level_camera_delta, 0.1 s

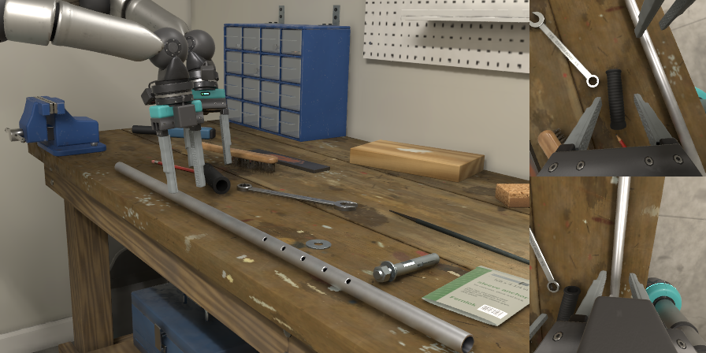R -132 285 1052, 13 99 -7, -82 7 -57, 42. L -105 279 1208, 12 93 -35, -94 0 -34, 60. Camera 332, 0 25 97, 100 -1 0

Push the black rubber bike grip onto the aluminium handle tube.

R503504502500500500500 L503505499500500500500
